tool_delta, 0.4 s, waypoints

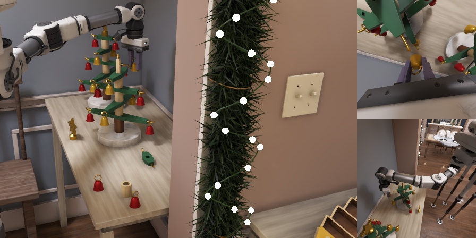R -156 529 1692, 1 100 -1, -82 1 58, 27. Base. Camera 800, 2 41 91, 100 -4 0

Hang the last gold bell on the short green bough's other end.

R513499506500500501473 B500500500
